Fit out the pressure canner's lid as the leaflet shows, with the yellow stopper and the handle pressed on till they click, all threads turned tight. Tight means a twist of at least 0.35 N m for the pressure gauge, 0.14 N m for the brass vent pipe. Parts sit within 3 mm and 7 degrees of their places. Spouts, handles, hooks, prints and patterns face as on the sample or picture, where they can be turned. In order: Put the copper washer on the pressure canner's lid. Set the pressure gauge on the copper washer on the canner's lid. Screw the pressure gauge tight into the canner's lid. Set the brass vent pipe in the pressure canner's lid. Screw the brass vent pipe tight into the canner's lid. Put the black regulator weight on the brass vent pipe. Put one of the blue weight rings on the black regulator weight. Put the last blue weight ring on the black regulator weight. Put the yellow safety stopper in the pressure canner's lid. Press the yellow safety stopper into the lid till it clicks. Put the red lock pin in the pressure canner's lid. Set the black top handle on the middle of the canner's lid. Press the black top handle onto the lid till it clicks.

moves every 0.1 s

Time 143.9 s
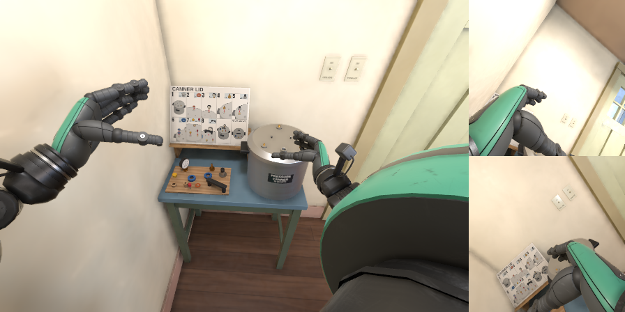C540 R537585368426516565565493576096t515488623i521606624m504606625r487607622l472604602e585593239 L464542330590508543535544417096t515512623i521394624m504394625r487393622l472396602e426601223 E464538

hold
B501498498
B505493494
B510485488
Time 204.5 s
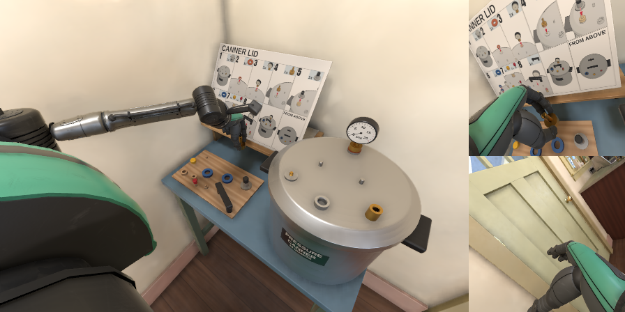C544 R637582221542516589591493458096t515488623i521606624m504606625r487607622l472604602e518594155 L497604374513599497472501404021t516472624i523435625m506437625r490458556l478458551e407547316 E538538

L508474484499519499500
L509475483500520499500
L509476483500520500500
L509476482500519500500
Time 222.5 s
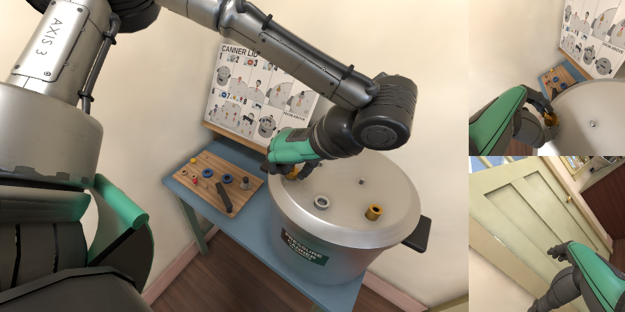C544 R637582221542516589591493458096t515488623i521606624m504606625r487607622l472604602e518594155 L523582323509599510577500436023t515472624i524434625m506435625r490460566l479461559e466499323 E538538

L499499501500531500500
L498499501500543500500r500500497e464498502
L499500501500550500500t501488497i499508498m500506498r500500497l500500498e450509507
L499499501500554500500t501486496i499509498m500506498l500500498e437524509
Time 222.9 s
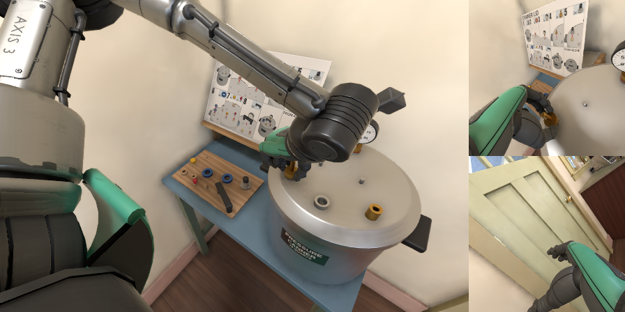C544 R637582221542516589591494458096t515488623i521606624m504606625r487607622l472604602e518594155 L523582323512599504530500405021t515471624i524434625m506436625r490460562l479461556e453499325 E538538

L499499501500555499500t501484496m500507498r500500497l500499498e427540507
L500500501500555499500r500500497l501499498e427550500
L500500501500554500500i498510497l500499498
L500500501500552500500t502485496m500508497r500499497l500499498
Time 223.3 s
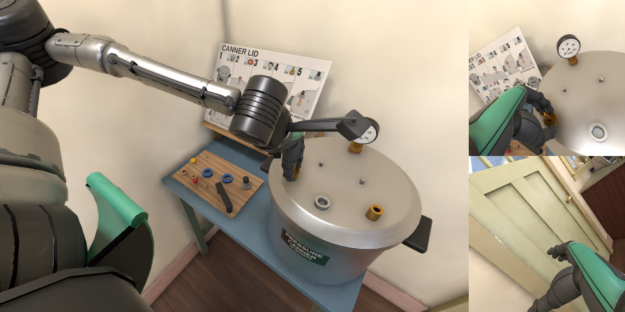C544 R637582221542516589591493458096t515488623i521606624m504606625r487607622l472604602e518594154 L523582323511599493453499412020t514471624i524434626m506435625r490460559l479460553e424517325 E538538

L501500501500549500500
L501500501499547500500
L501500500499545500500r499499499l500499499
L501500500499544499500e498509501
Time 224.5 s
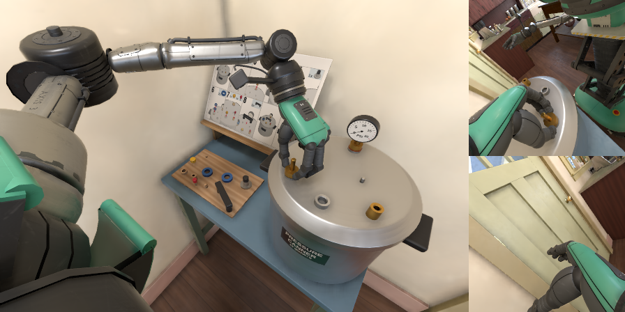C544 R636582221542516589591494458096t515488623i521606624m504606625r487607622l472604602e517594154 L523582323488599493449499586021t514471624i524435625m506436625r490457556l478458551e439527332 E538538

L500499497500556500500e552497506
L500500497500555500500e548491501
L499499497501554500500
L499499498501554500500e538492496
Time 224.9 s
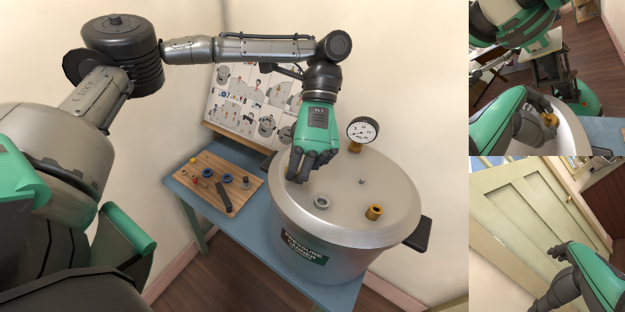C544 R636582221542516589591493458096t515488623i521606624m504606625r487607622l472604602e517594154 L524582323487599503526500597021t515472624i524436625m506437625r490457556l478458551e459525333 E538538

L499500498501550501500e531492495
L499499498501543501500e524483493
L499499499501527500500e514483494
L499499500501511500500
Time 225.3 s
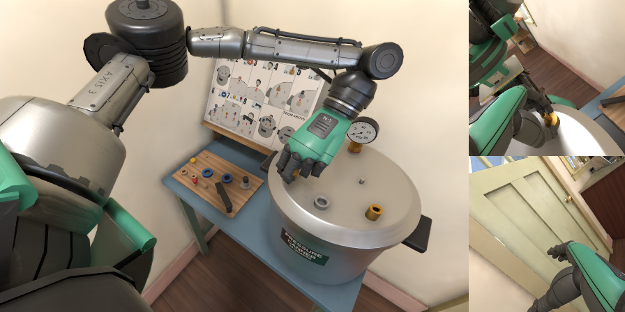C544 R637582221542516589591493458096t515488623i521606624m504606625r487607622l472604602e517594155 L524583323491599510575500566021t516472624i524435625m506437625r490457556l478458551e469520331 E538538

hold
L499499500
Lt501485496i499507498m500504498
Lt500494498i500503499m500502499e499495499
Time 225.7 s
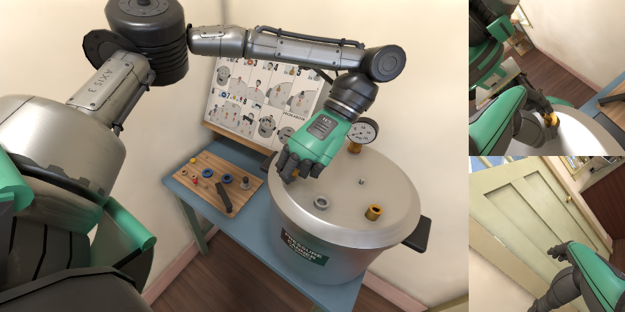C544 R637582221542516589591493458096t515488623i521606624m504606625r487607622l472604602e518594155 L524583323491599511577500564021t516472624i524435625m506437625r490457556l478458551e469519331 E538538

L499499500500499500500t500501500i500499500m500499500
Li500499500e501494499
L500499500500497500500t500501500i500498500m500498500e502492497
L500499500500486500500t500502500i500498500m500498500e497494499
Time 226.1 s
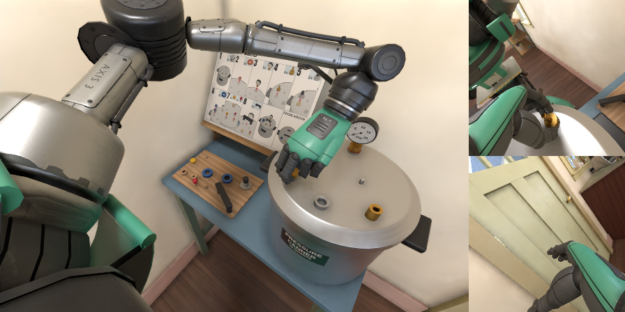C544 R637582221542516589591493458096t515488623i521606624m504606625r487607622l472604602e518594155 L524582323491599511575500566025t515475625i524434625m506435625r490457556l478458551e470516330 E538538

L500500500500472500500t500504500i500495500m500495500
L500500502500459500500t500505500m500494500r500501502l500500503
L500501502500450500500t500503500r500502506l501502505
L500500502500446500500t500501500i500498500m500497500r500502504l501503505
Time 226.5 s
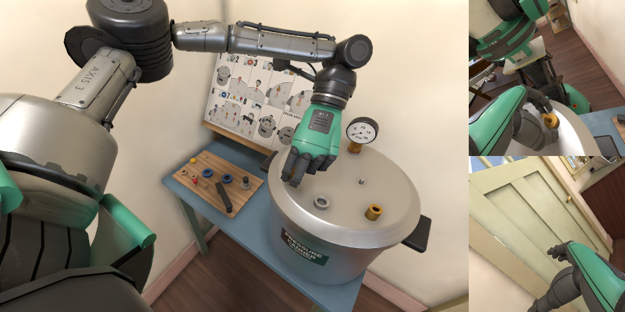C544 R637582221542516589591493458096t515488623i521606624m504606625r487607622l472604602e518594155 L524583323486599505531500595034t515479625i524429625m506430625r490458558l478458554e462518332 E538538

Re501500500 L499499502500445500500r500502506l501502504e454503502
L499499502500444499500r500501505l500500502
L499499501500444499500l500500502e447501494
L498500501500445499500l500500502
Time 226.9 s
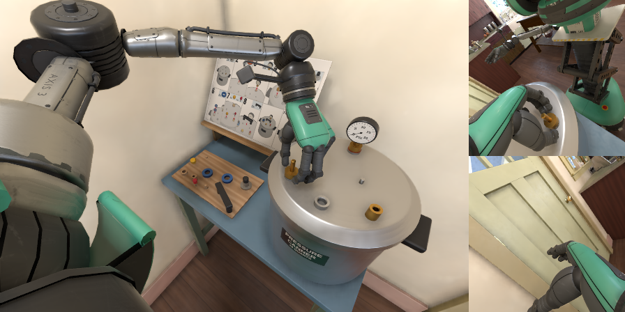C544 R637582221542516589591493458096t515488623i521606624m504606625r487607622l472604602e518594154 L524583324487599494453499588035t515479625i524428625m506428625r490460565l479460558e442520332 E538538

L498500501500445499500r500500501
L498500500501446500500r500500501
L498499500501447500500
L498499500500450499500
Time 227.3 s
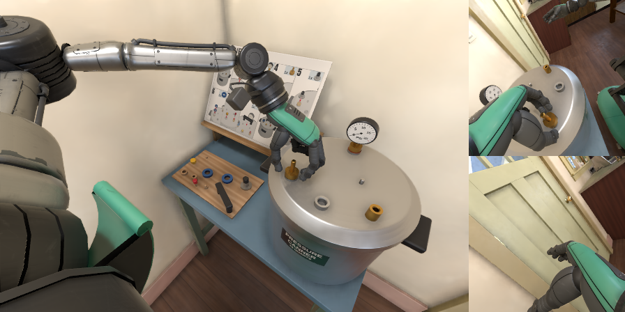C544 R637582221542516589591493458096t515488623i521606624m504606625r487607622l472604602e518594154 L523583324495599488405498530035t515479625i524428625m506428625r490460566l479461559e422522326 E538538

L499499499500454499500
L499500499500457500500e481512491
L499500499500457500500e489517496
L499500500500455500500
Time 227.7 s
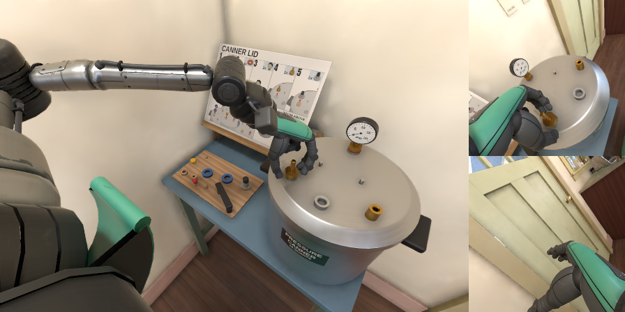C544 R637582221542516589591493458096t515488623i521606624m504606625r487607622l472604602e518594155 L523582323504599487406499467035t515479625i524428625m506428625r490460566l479461559e413527321 E538538

L499499500501453500500e508504507
L499499500501450500500
L500500500500447501500
L501499500500445501500
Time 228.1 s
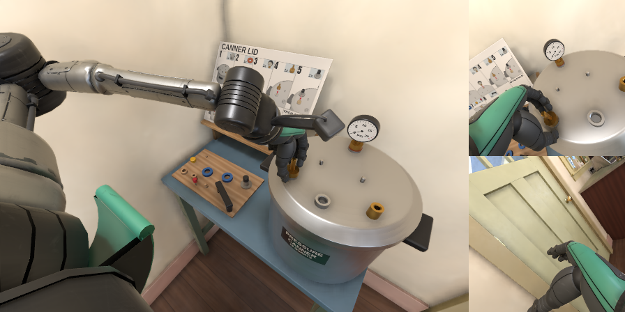C544 R636581221542516589591493458096t515488623i521606624m504606625r487607622l472604602e518594154 L523581323512599492449499414035t515479625i524428625m506428625r490460566l479461559e421525325 E538538

L501500498500445501500e566475520
L501500498501444501500e570476515
L501499499501444501500e568480508
L501501498500444502500e565477499
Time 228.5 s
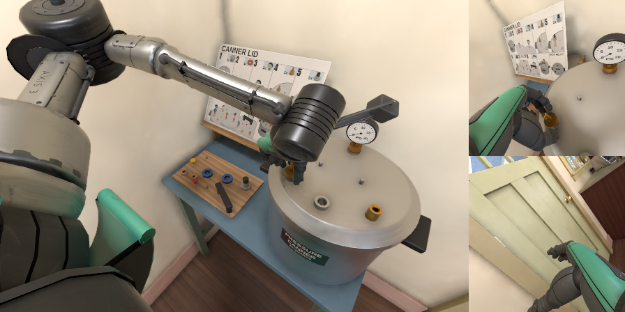C544 R637582221542516589591493458096t515488623i521606624m504606625r487607622l472604602e518594155 L523582323515599503526499403035t515479625i524428625m506428625r490460566l479461559e447517332 E538538

L501500498500454502500e551473492
L500499499500470502500e531478491
L499499500500482501500
L499499500500487501500
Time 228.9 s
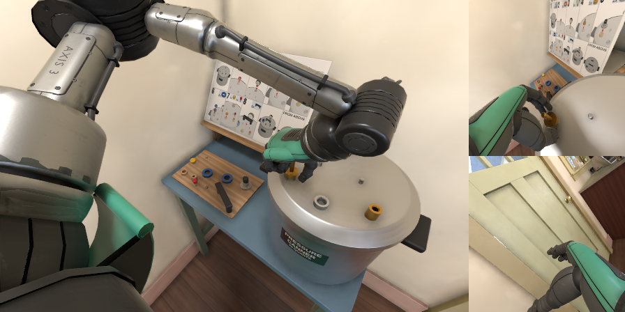C544 R636582221542516589591494458096t515488623i521606624m504606625r487607622l472604602e517594155 L523582323510599509568500427035t515479625i524428625m506428625r490460566l479461559e461509329 E538538

L501499500500488501500e511498498
L503502496499489501500e519466481
L501501499499490500500e521443465
L499497502501493500500e512457472
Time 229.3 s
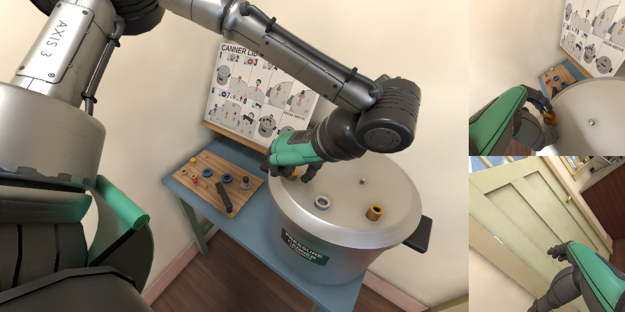C544 R637582221542516589591493458096t515488623i521606624m504606625r487607622l472604602e518594154 L523583322508599510579500439035t515479625i524428625m506428625r490460566l479461559e468497321 E538538

hold
hold
hold
hold
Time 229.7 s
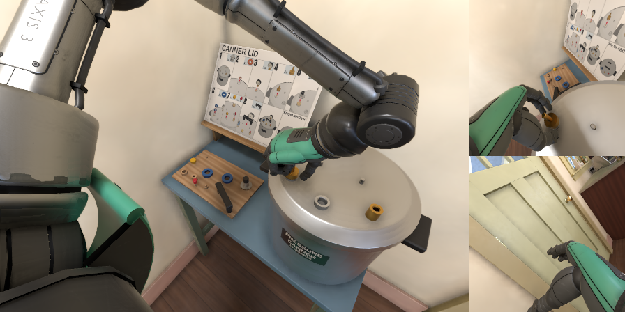C544 R637582221542516589591493458096t515488623i521606624m504606625r487607622l472604602e518594154 L523582323508599511581500441035t515479625i524428625m506428625r490460566l479461559e470493319 E538538

hold
L501499499
hold
hold
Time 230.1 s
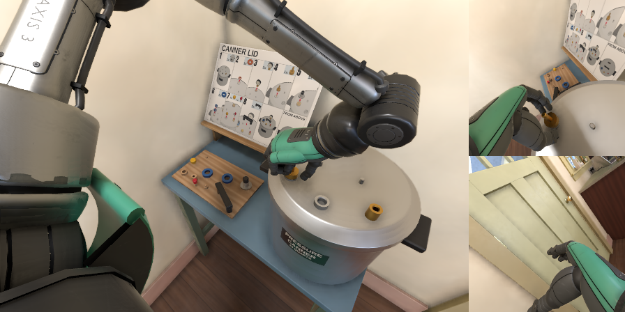C544 R637582221542516589591493458096t515488623i521606624m504606625r487607622l472604602e518594155 L523582323508599511581500441035t515479625i524428625m506428625r490460566l479461559e470494319 E538538

L500500499t500498500i500502500m500501500
L500499499500501500500t500494500i500505500m500504500
hold
L500499500500502500500t500495500i500505500m500504500
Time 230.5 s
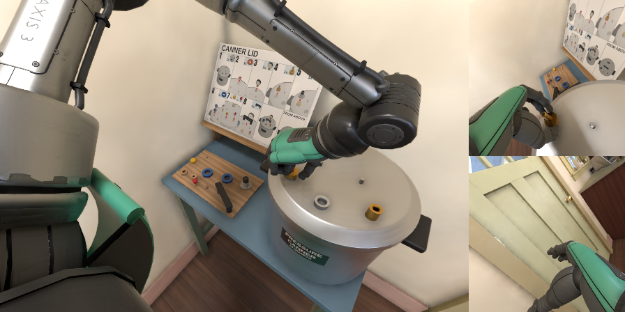C544 R637582221542516589591493458096t515488623i521606624m504606625r487607622l472604602e518594155 L523582323508599511580501440026t515474625i524432625m506432625r490460566l479461559e469493319 E538538

L500500500t500495500i500505500m500504500
L500500500500502500500t500495500i499500500m500504501
Lt500500499m500504501
L500500499500504500500t500496499i499504499m500501500
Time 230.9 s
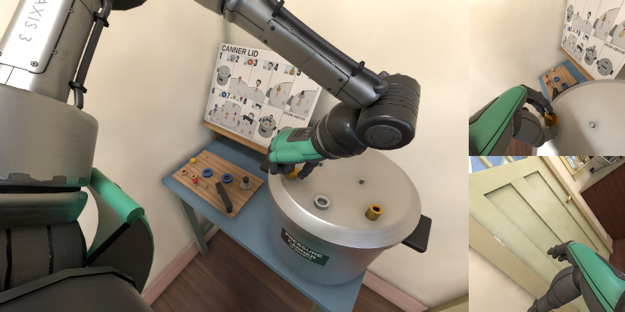C544 R637582221542516589591493458096t515488623i521606624m504606625r487607622l472604602e518594155 L523582323508599511579501438024t515472625i523432626m506435626r490460566l479461559e469493319 E538538

L500501500500516500500t501490497i500508498m500503497r500500498l500500499
L500500501500531500500t501487497i500510498m500505497r500500497l501500497
L499500501499544500500t501486496m500506497e460508511
L499500501499551499500i499510498r500500497e444523518
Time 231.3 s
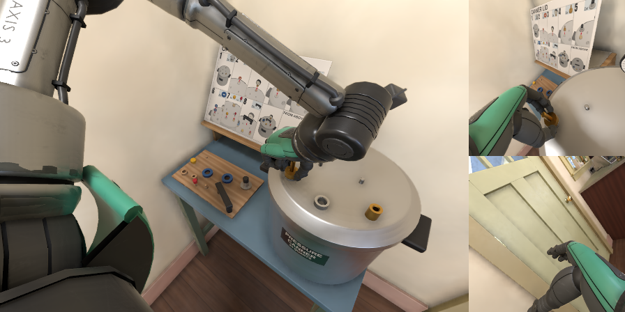C544 R637582221542516589591494458096t515488623i521606624m504606625r487607622l472604602e518594155 L523582323512599505540500408021t515470624i525433626m506434625r490460563l479460557e460494321 E538538

L499500502500554499500t502485495m500507497r500500497l501500498e434536518
L500500502500555499500t502484495i498511497m500508497l500500498e426548513
L501500501500555500500r500500497l500500498e427554504
L500500501501555500500r500500497l500500498
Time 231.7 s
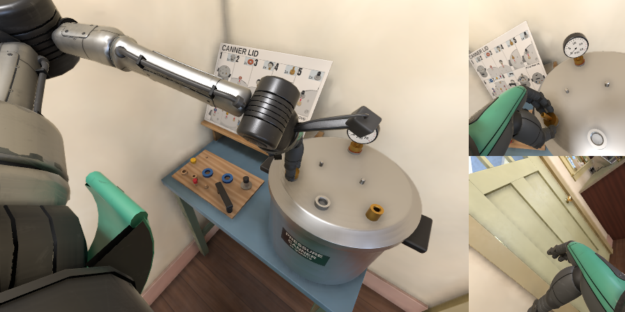C544 R637582221542516589591493458096t515488623i521606624m504606625r487607622l472604602e518594154 L523582323512599494463499407020t514470624i524434626m506435624r490460560l479460554e431512326 E538538

L501500501501553499500
L501500501500550499500r500499498l500499498
L501500500500548500500
L502500500500546500500
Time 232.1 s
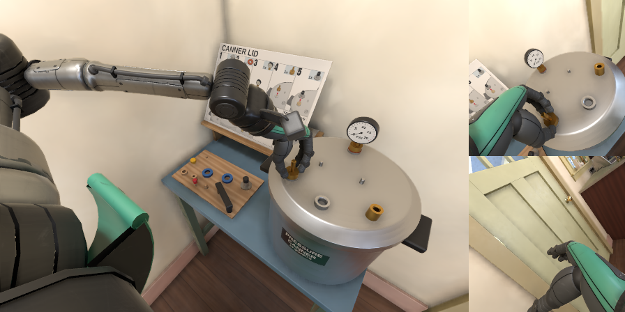C544 R637582221542516589591493458096t515488623i521606624m504606625r487607622l472604602e518594154 L523582323506599488411499454020t514470624i524434626m506435624r490459558l479459552e414524321 E538538

L502500500500545500500t504484495r499499499l500499499
L502500499500545499500e508507507
L502500499500545499500e515509512
L501500498500548500500m500506498r500499499
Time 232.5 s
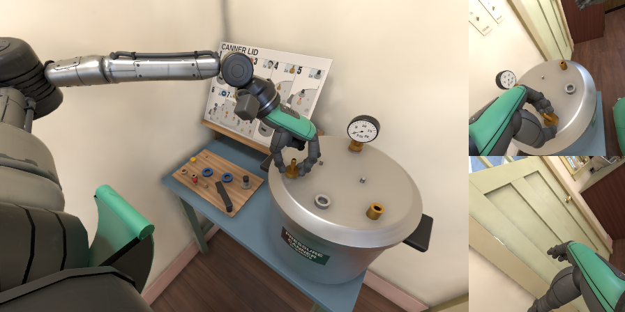C544 R636581220542516589591493458096t515488623i521606624m504606625r487607622l472604602e518593154 L523581324498599487401500515020t515471624i524435626m506436624r490459557l478459551e417526323 E538538

L502500498500552500500
L502500497500555500500
L501500497499556500500
L501500497499556500500e552497514
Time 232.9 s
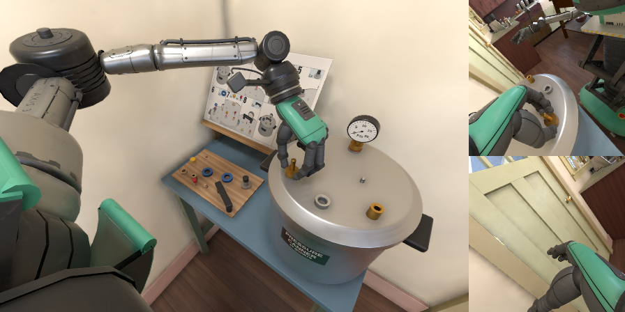C544 R636581220542516589591493458096t515488623i521606624m504606625r487607622l472604602e518594154 L523582323489599492440500580020t516471624i524435625m506436624r490458556l478459551e434527331 E538538

L501500496500556500500
L500500496501556500500
L500500496501556501500e552493502
L499499497501556501500e545489498
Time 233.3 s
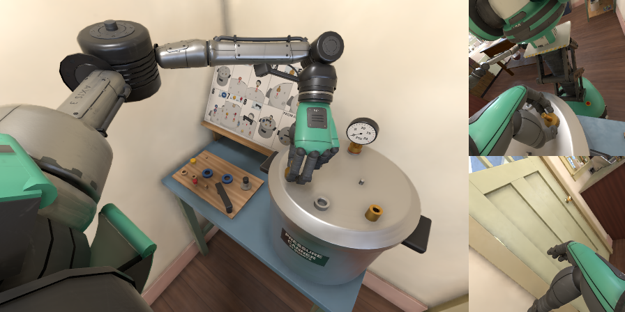C544 R637582221542516589591493458096t515488623i521606624m504606625r487607622l472604602e518593154 L524583323487599502516500599021t517472624i524435625m506437624r490458556l478459551e455526334 E538538

L499499497501556501500
L499499498501551501500t500482495r500499499e531489494
L499500498501544501500e524478492
L499499499501530500500e516475492
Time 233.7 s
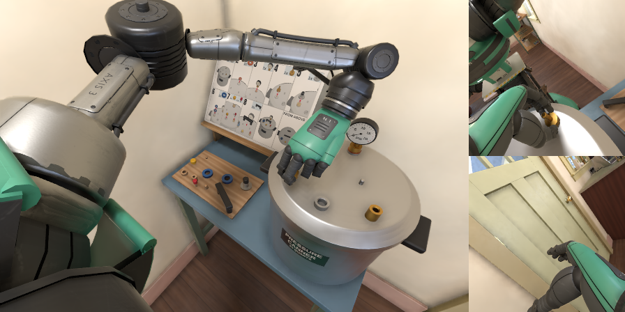C544 R637582221542516589591493458096t515488623i521606624m504606625r487607622l472604602e518593154 L524582323491599510575500567020t517472624i524435625m506437624r490457556l478459551e469520331 E538538

L499499499
L499499500
L499500500501500501500
Lt498483495m500504499
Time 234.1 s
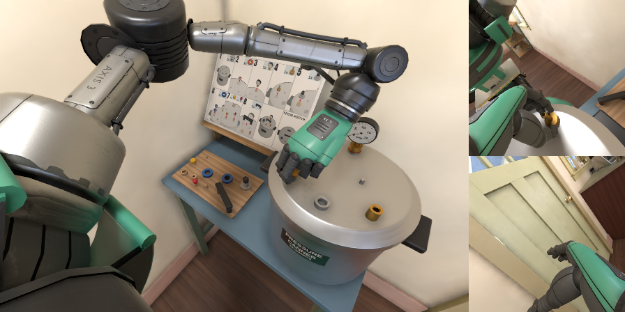C544 R637582221542516589591493458096t515488623i521606624m504606625r487607622l472604602e518594154 L524583323491599510579501562020t517471624i524435626m506437624r490457556l478459551e470518330 E538538

Lt498484496i498509498
Lt499493498i499504499m500502499
L499499500501499500500t501500500i500499500m500500499
Lt501501500m500499500
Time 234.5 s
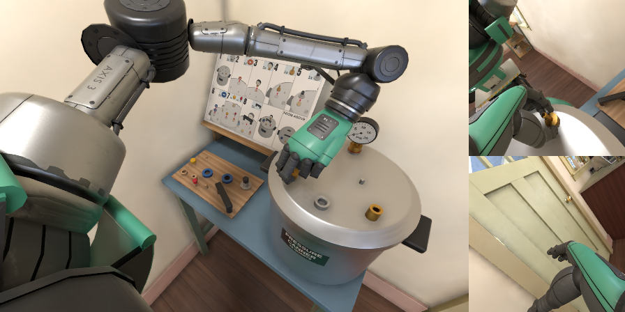C544 R637582221542516589591493458096t515488623i521606624m504606625r487607622l472604602e518594154 L524582323491599510578501562023t517473624i524433626m506436624r490457556l478459551e470518330 E538538

L499499500501498500500t500501500i500498500m500498500
L499499500501487500500t500502500i500498500m500497500
L500500501501473500500t500503500i500496500m500496500
L500500502500460500500t499505500i500496500m500495501r500500503l500501502e480503504
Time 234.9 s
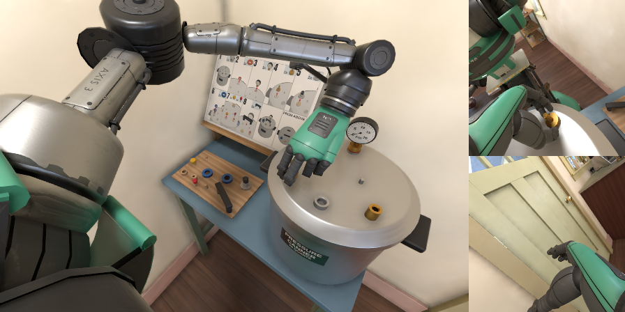C544 R637582221542516589591494458096t515488623i521606624m504606625r487607622l472604602e518594155 L524583323489599508560500580029t517476625i525430626m506432624r490457556l478459551e468519331 E538538

L499500502500451500500t498504500m500496501r500501504l501502505
L499500502500446500500t498502500m500497501r500502507l500501504e463501504
L499501502500445500500i499500500m500498500r500501504
Re500501500 L499500502500445499500r500499503l500500502e452501499
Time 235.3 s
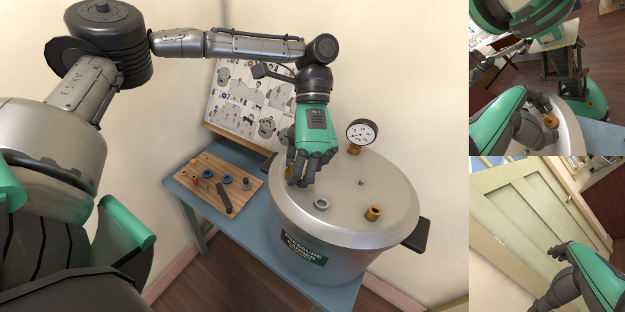C544 R637583221542516589591493458096t515488623i521606624m504606625r487607622l472604602e518594155 L524583323486599499487500599035t515479625i524428626m506429625r490459562l478460556e455520333 E538538

L499500502500445499500r500500502
L498499501500445500500
L498499501500445500500r500500502l500500502e448502487
L498500500501446499500r500500502
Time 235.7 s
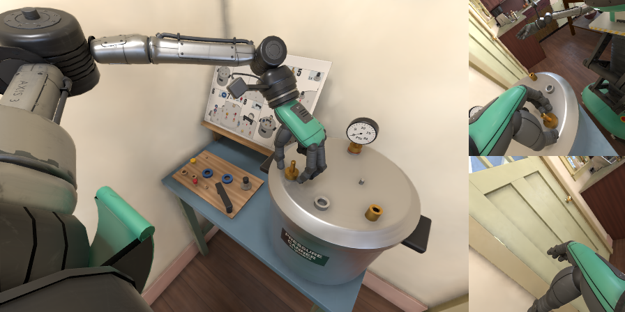C544 R637582221542516589591493458096t515488623i521606624m504606625r487607622l472604602e518593154 L523583324491599489420499560035t515479625i524429626m506428625r490459564l478460558e433520330 E538538

L498500500501446499500
L498498500500449499500r500501501l501500501
L498499499499454499500
L499500499500457500500e479511490
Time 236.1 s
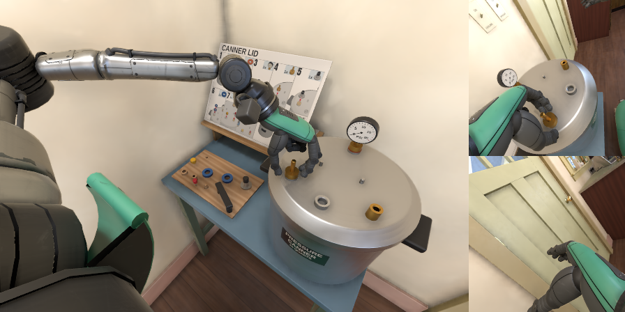C544 R637582221542516589591493458096t515488623i521606624m504606625r487607622l472604602e518594154 L523582323501599486400500495035t515479625i524429626m506428625r490459566l479460559e416523323 E538538

L499500499500458501500l500501501
L499500500500457500500e495512499
L499500500500456500500
L499500500500452500500e516502511
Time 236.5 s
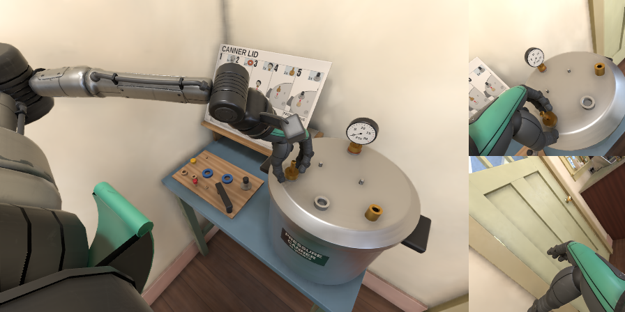C544 R637582221542516589591493458096t515488623i521606624m504606625r487607622l472604602e518594155 L523583323508599488422499438035t515479625i524429626m506428625r490459566l479461560e414527322 E538538

L500499500501452500500
L501500500501456500500
L501499500501465501500e538482515
L500500500500481501500
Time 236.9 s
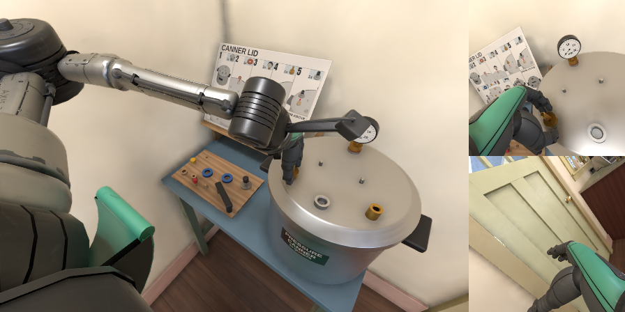C544 R636582221542516589591494458096t515488623i521606624m504606625r487607622l472604602e517593154 L523582322513599495467500406035t515479625i524429626m506428625r490460566l479461560e426522327 E538538

L499500500500493501500
L499499500
hold
Lt500495500i500506500m500504500
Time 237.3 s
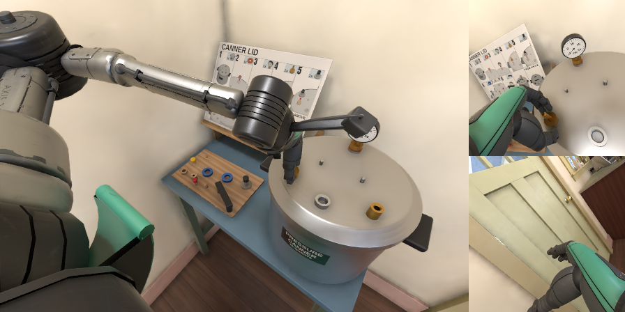C544 R636581221542516589591493458096t515488623i521606624m504606625r487607622l472604602e518594154 L523581322513599496469500405035t515479625i524429626m506428625r490460566l479461560e428521328 E538538

L500501500500501500500t500494500m500505500
L500501501500502500500i500507500
Lt500495500i500501499m500505500
L500500500500502500500t500495500m500505500
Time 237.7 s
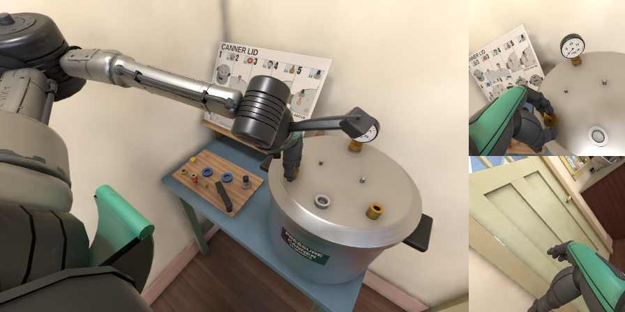C544 R636581221542516589591493458096t515488623i521606624m504606625r487607622l472604602e518593154 L523582323513599495467500405024t515473625i524433626m506434625r490460566l479461560e427521328 E538538

Lt500500499m500505500
L500500499500501500500t500496498i500504499m500501499
L500500499500501500500t501485495i499510498m500506497r500500498l500499498
L500500499500502500500t502479494i499512498m500509496r500500497l501500497
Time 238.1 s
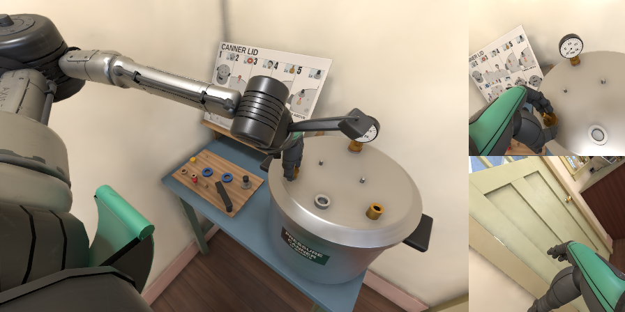C544 R636581221542516589591493458096t515488623i521606624m504606625r487607622l472604602e518593154 L523582323513599495465500406021t515471624i524434625m506435625r490459565l478461559e427522328 E538538

Ll501499497
L500499500500507500500i498510497r500500497l501499497
L500499500500520500500r500500497
L500500501499533501500l500500498
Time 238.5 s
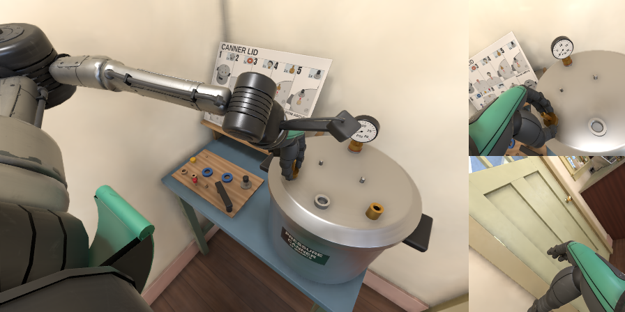C544 R636581221542516589591493458096t515488623i521606624m504606625r487607622l472604602e517593154 L523582323511599493448500415020t515470624i524434625m506435625r490459561l479460555e422524326 E538538

L500500501499542501500r500500497l500500498e469514485
L500500500500546500500t502479493i498512496m499511495l500500498
L500500500500547499500t502477492i498514496m499512495r500499497l500499498
L501500500499547499500t502474490i498515495m499514494l500499498
